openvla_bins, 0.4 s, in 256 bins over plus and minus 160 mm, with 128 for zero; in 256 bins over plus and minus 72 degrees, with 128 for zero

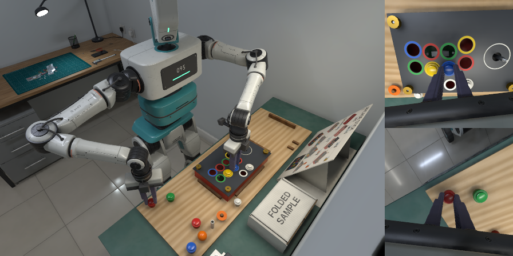R -166 289 930, 4 74 67, 99 -13 8, 23. L 180 158 1000, 4 74 67, 62 -54 57, 23. Base. Camera 1681, -4 -74 -67

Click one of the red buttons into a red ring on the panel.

128 128 128 128 128 128 1 128 134 133 128 128 128 0 128 128 128
